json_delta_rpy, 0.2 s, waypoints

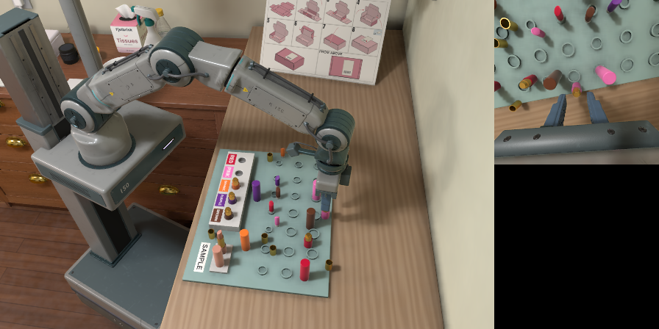R 702 96 77, -1 0 -100, -26 97 0, 34. Camera 927 -548 912, -39 57 -72, 86 51 -6

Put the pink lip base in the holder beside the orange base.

{"arm": {"position": {"x": 0.0, "y": 0.1, "z": -1.1}, "rotation": {"roll": 0.0, "pitch": -0.2, "yaw": 0.0}}}
